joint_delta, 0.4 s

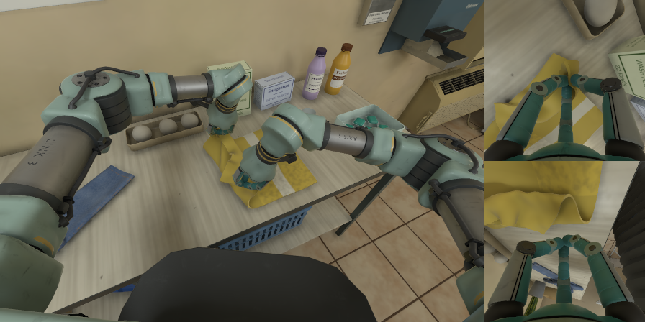R joints 72 22 -80 112 -138 94 65, 441 30 952, 9 34 -94, -99 11 -6, 0, tips 0 -10 144, 8 0 148, -6 2 148. L joints 87 15 -99 73 -145 105 50, 637 138 952, 26 29 -92, 88 33 35, 6, tips 0 19 143, 4 3 146, -9 0 146. Torso joints 421. Base. Head 5 50. Camera 104 7 1451, 64 6 -77, 9 -100 0

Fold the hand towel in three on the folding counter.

R482497523496481532611499t500502503i495502498m502500498 L502496496493509490644524t500479489i464515465m537516468 B500500500
